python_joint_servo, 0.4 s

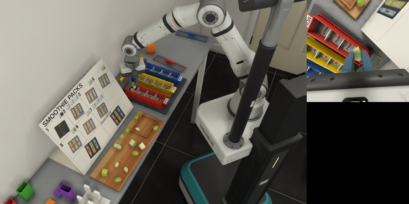R joints -56 29 101 0 50 -118, 360 446 975, 0 1 -100, 11 99 1, 18. Torso joints 505. Base. Camera -616 748 2003, 61 -25 -75, -38 -92 0
arm.servo_j([-0.976, 0.508, 1.755, 0.008, 0.874, -2.060])
arm.gripper.move(0.018)
torso.move(0.505)
base.move(0.000, 0.000, 0.000)

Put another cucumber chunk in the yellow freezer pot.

arm.servo_j([-0.795, 0.545, 1.758, 0.004, 0.833, -2.283])
arm.gripper.move(0.017)
